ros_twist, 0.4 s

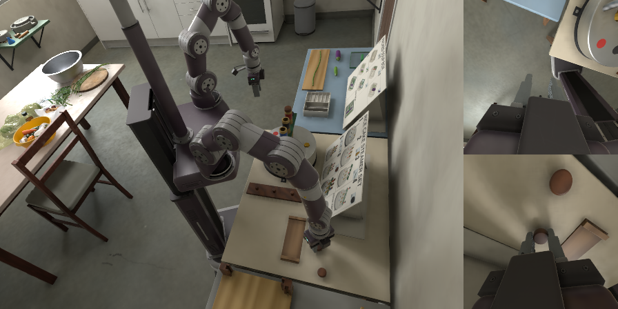R 347 -425 27, -1 -1 -100, -96 -28 1, 29. L 291 304 228, 0 0 -100, -32 -95 0, 36. Base. Camera 182 -858 1116, -6 67 -74, 97 -14 -21

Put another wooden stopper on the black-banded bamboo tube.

right_twist: {linear: {x: -0.004, y: 0.009, z: 0.050}, angular: {x: 0.00, y: 0.01, z: 0.04}}
right_gripper: {position: 0.000}
left_twist: {linear: {x: 0.000, y: 0.000, z: 0.000}, angular: {x: 0.00, y: 0.00, z: 0.00}}
left_gripper: {position: 0.036}
cmd_vel: {linear: {x: 0.000, y: 0.000}, angular: {z: 0.000}}
